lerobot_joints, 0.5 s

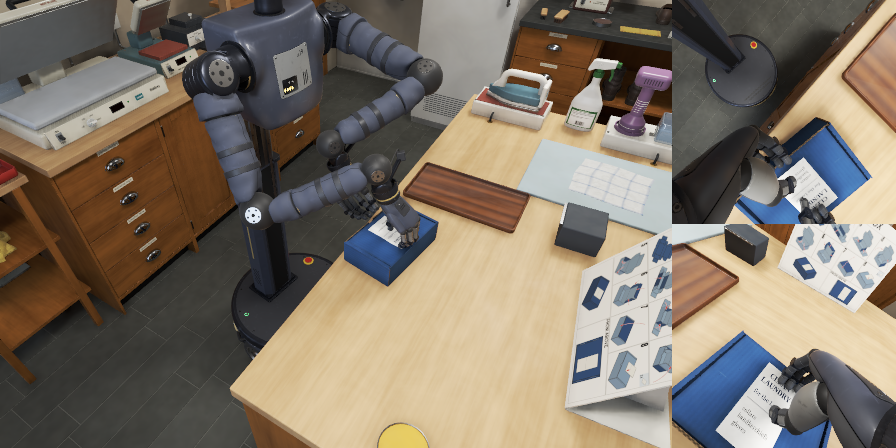R joints 29 13 -39 100 22 -91 40, 505 -41 971, -25 12 -96, 96 12 -24, 31, tips 15 23 125, 21 70 125, 4 69 125, -12 71 122, -27 72 109. L joints 80 1 -115 110 55 -87 -67, 403 -20 985, 85 5 -52, 52 -16 84, 18, tips 15 -31 124, 21 -63 126, 4 -66 126, -13 -63 122, -27 -65 109. Torso joints 846. Base. Camera 931 -814 1799, -47 57 -68, 78 63 -1
{"right_j1.pos": 29.5, "right_j2.pos": 13.0, "right_j3.pos": -39.0, "right_j4.pos": 100.2, "right_j5.pos": 21.9, "right_j6.pos": -91.1, "right_j7.pos": 39.6, "right_grip.pos": 33, "right_thumb_x.pos": 15.2, "right_thumb_y.pos": 23.3, "right_thumb_z.pos": 124.6, "right_index_x.pos": 20.9, "right_index_y.pos": 69.8, "right_index_z.pos": 125.2, "right_middle_x.pos": 4.0, "right_middle_y.pos": 69.4, "right_middle_z.pos": 125.4, "right_ring_x.pos": -12.4, "right_ring_y.pos": 71.1, "right_ring_z.pos": 122.0, "right_little_x.pos": -27.3, "right_little_y.pos": 72.5, "right_little_z.pos": 109.1, "left_j1.pos": 80.0, "left_j2.pos": 0.8, "left_j3.pos": -114.8, "left_j4.pos": 109.7, "left_j5.pos": 55.0, "left_j6.pos": -87.5, "left_j7.pos": -66.6, "left_grip.pos": 19, "left_thumb_x.pos": 14.8, "left_thumb_y.pos": -31.1, "left_thumb_z.pos": 124.1, "left_index_x.pos": 20.6, "left_index_y.pos": -62.6, "left_index_z.pos": 125.7, "left_middle_x.pos": 4.1, "left_middle_y.pos": -66.1, "left_middle_z.pos": 126.2, "left_ring_x.pos": -12.7, "left_ring_y.pos": -63.1, "left_ring_z.pos": 121.8, "left_little_x.pos": -27.2, "left_little_y.pos": -65.2, "left_little_z.pos": 109.1, "t1.pos": 845.7, "forward.pos": 0.0, "left.pos": 0.0, "turn_left.pos": 0.0}

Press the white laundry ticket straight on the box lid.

{"right_j1.pos": 29.4, "right_j2.pos": 13.0, "right_j3.pos": -38.9, "right_j4.pos": 99.6, "right_j5.pos": 22.1, "right_j6.pos": -90.9, "right_j7.pos": 39.4, "right_grip.pos": 37, "right_thumb_x.pos": 15.4, "right_thumb_y.pos": 23.4, "right_thumb_z.pos": 124.7, "right_index_x.pos": 20.9, "right_index_y.pos": 69.3, "right_index_z.pos": 125.3, "right_middle_x.pos": 3.7, "right_middle_y.pos": 77.0, "right_middle_z.pos": 127.4, "right_ring_x.pos": -12.8, "right_ring_y.pos": 72.4, "right_ring_z.pos": 122.2, "right_little_x.pos": -27.3, "right_little_y.pos": 72.3, "right_little_z.pos": 109.1, "left_j1.pos": 85.1, "left_j2.pos": 18.1, "left_j3.pos": -119.2, "left_j4.pos": 124.2, "left_j5.pos": 49.3, "left_j6.pos": -84.5, "left_j7.pos": -68.0, "left_grip.pos": 17, "left_thumb_x.pos": 14.8, "left_thumb_y.pos": -30.5, "left_thumb_z.pos": 124.1, "left_index_x.pos": 20.6, "left_index_y.pos": -63.3, "left_index_z.pos": 125.4, "left_middle_x.pos": 4.1, "left_middle_y.pos": -62.7, "left_middle_z.pos": 125.5, "left_ring_x.pos": -12.7, "left_ring_y.pos": -62.6, "left_ring_z.pos": 122.0, "left_little_x.pos": -27.2, "left_little_y.pos": -65.3, "left_little_z.pos": 109.1, "t1.pos": 845.4, "forward.pos": 0.1, "left.pos": 0.0, "turn_left.pos": 0.0}
